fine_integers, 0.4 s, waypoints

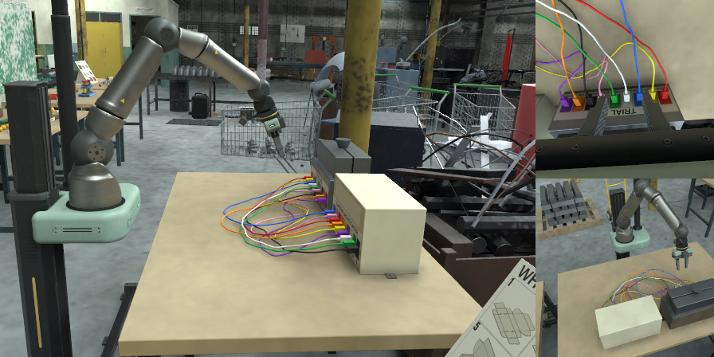R 608 224 176, 37 0 -93, 0 100 0, 45. Base. Camera 408 -1395 533, 9 96 -27, 100 -9 3
60811,22401,17639,23,27668,22,4467,0,0,0

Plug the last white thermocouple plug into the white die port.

done
